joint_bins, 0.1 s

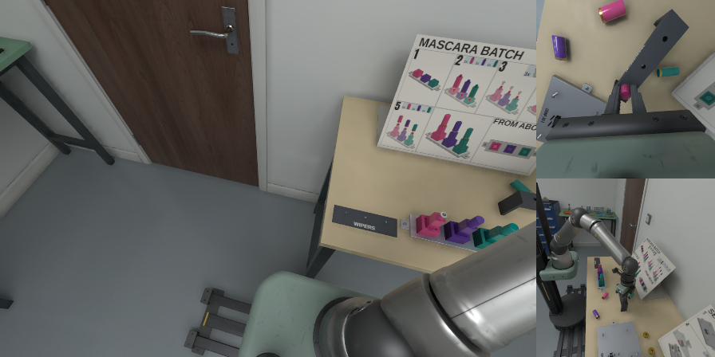R joints 45 40 -7 74 5 66 -3, 441 -469 940, 0 0 -100, 76 65 0, 17. Torso joints 461. Base. Camera -1 169 1458, 51 14 -85, 27 -96 0

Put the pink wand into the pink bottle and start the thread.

129 126 130 127 127 131 120 24 128 128 128 128
